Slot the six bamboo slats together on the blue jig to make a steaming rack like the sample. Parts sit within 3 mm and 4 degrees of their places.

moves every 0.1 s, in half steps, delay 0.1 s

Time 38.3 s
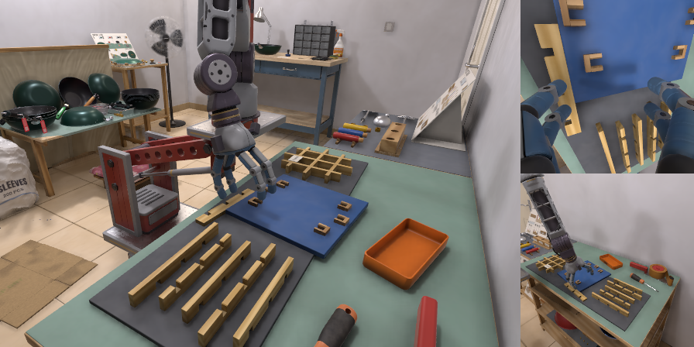C525 R491581400527594479574465442099t518442647i518558647m482558647r482442647e475438454

hold
hold
R491506508499498502500
R478514516499494502500
R474524520
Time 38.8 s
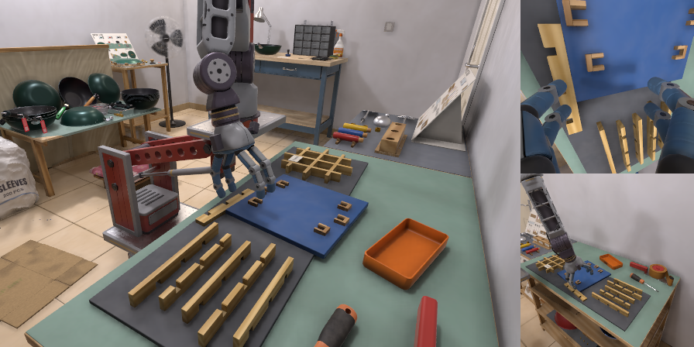C525 R490581401527594479575466443099t518442647i518558647m482558647r482442647e475437455

R478530516
R486530509
R495528503
R502520501
R504510498
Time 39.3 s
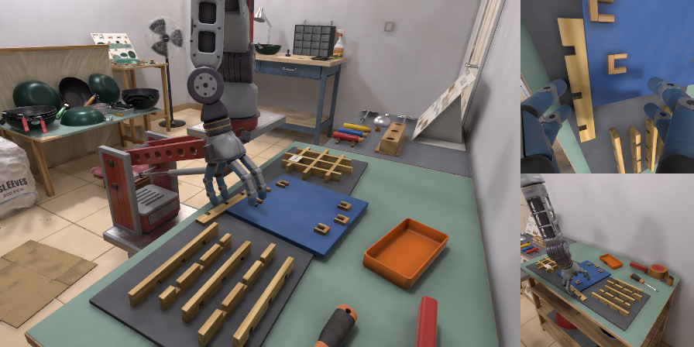C525 R486589404527594479576466444099t518442647i518558647m482558647r482442647e472441450

R507502495
R508500494
R507496495
R504492498
R506488500
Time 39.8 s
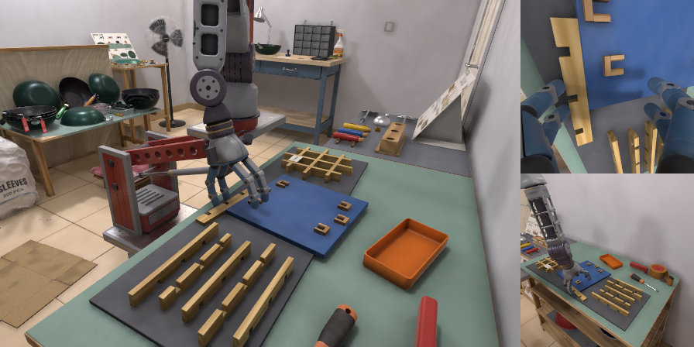C525 R487589403527594479576466444101t518441646i518558647m482558647r482441646e472441449

R507488501
R510488504
R513488503r500503501
R514490502t500503501
R513492501r500504501
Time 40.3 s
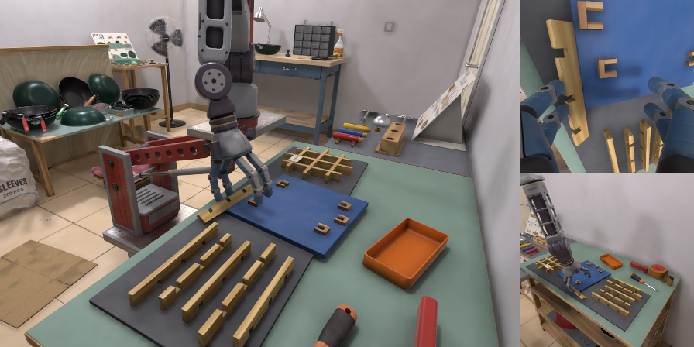C525 R489586403527594479576466444102t518440646i518558647m482558647r482440646e474439451

R514492499t500504501r500505501
R515494498t500505501
Ri500496500m500496500r500506501
Rt500508501i500490501m500490501r500511502
Rt500510501i500485501m500485501r500515502
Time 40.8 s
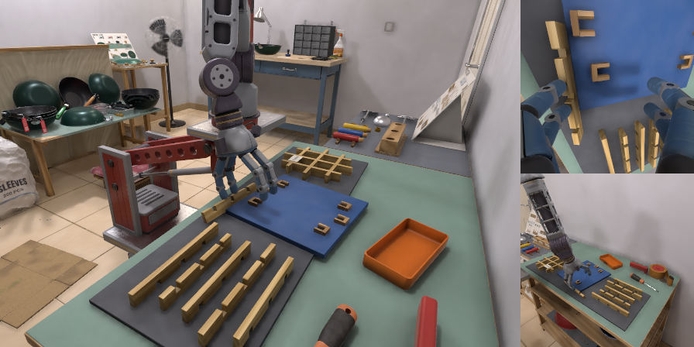C525 R492584403526594480576467444098t518442647i518556647m482556647r482442647e476438453

Rt500507500i500491501m500491501r500511501
Rt500499500i500501500m500501500r500502500
R505500497t500499499i500503499m500503499
R508498497t500498499i500504499m500504499r500499499
R510498495i500502499m500502499r500499499
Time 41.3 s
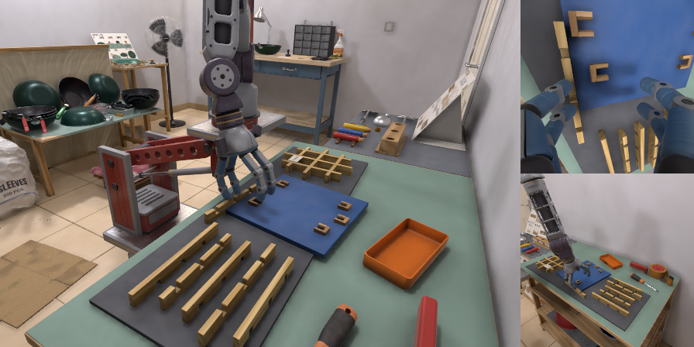C525 R492584403527594480576466444084t518449647i518549647m482549647r482448647e476438453

R510496495t500498500i500503500m500503500
R507496495r500500501
R504494495i500502500m500502500r500501500
R498488496
R497484497t500499500i500502500m500502500
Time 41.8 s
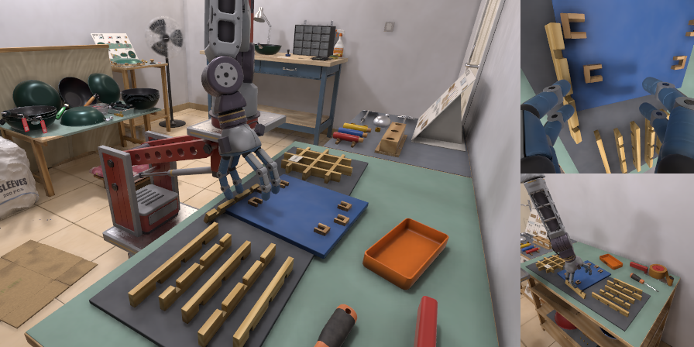C525 R494583402527594479576466444089t518447647i518552647m482552647r482446647e477438454

R497488497t500496500i500505500m500505500r500496500
Rt500495500i500506500m500506500r500495500
hold
hold
R496502505502500504500t500506500i500500499m500500499r500502500
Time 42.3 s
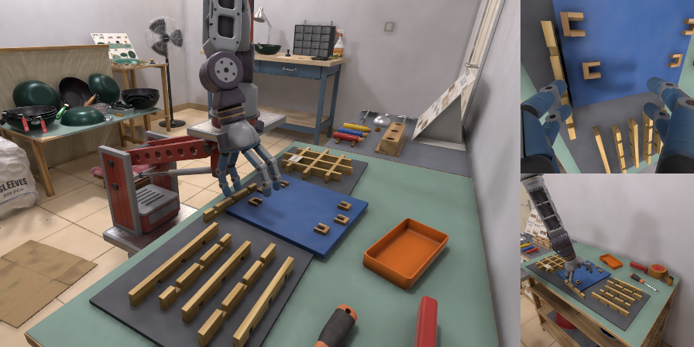C525 R494581402527594479576466444099t518442647i518557647m482557647r482443647e477437456

R491502508506500508500t500509500i500496500m500496500r500506500
R489502509508498509500t500512500i500492500m500492500r500509500
R488504508508500509500t500509500i500490500m500490500r500511500
R488506508506500511500i500489500m500489500r500512500
R488504508506500511500i500489500m500489500r500512500
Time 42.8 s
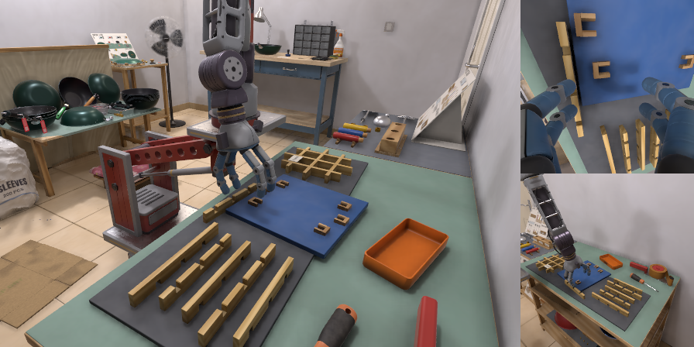C525 R491581404521596484578474443079t518455647i518549647m482549647r482452647e477436456

R489504509508500509500t500503500i500488500m500488500r500512500
R489504509508500509500t500505500i500488500m500488500r500512500
R488504508509500511500t500506500i500488500m500488500r500512500
R488504508506500511500t500508500i500488500m500488500r500512500
R488504508506500511500t500509500i500488500m500488500r500510500
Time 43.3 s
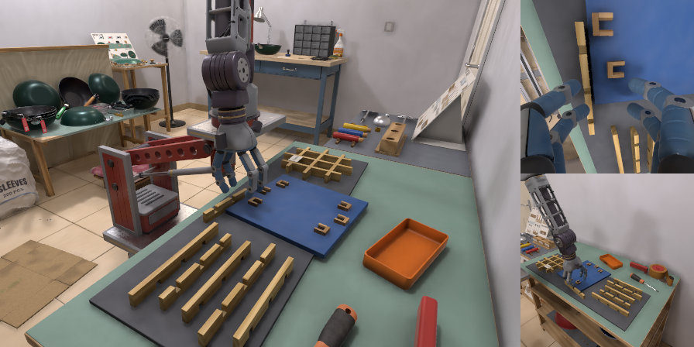C525 R488582406512599491580485442056t518461647i518533647m482533647r482470647e479437455

R486504509508500509500t500511500i500494500m500494500r500505500
R488504508508500509500t500511500i500495500m500495500r500503500
R488504508508500509500t500504499i500494499m500494499r500505499
R489504509506500511500t500513495i500477492m500477492r500522492
R488504508506500511500t500503500i500499500m500499500r500501500
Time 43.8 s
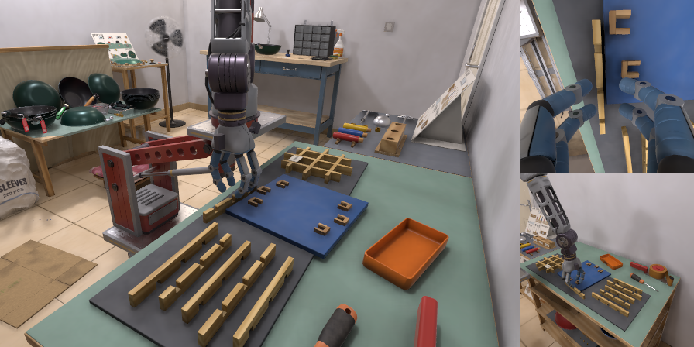C525 R484583408504600497581495441031t518474646i518521646m482521646r482479646e480437455

R493502505505500507500t500506499i500494498m500494498r500505498
Rt500498503i500511504m500511504r500489504
Rt500499501i500507502m500507502
hold
R500502500
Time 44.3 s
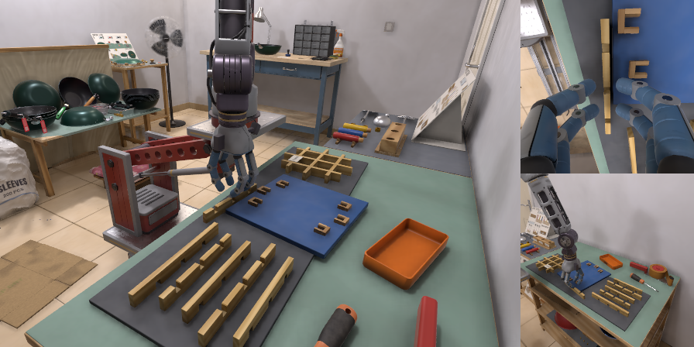C525 R483584409500600499581500441025t518479647i518520646m482520646r482480646e480438454

R497508497
R494514495
R497518495
R500514497
R500508500
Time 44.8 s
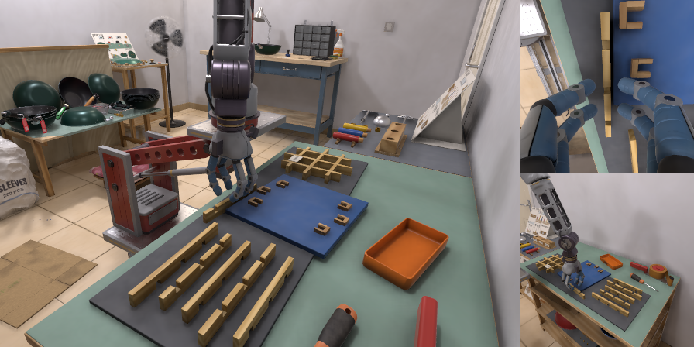C525 R482587408500600499581500441027t518478647i518522647m482522647r482479647e480439451

hold
hold
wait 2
R500512500t500502500i500498500m500498500r500502500
R500524500t500505500i500495500m500495500r500505500
R500524500
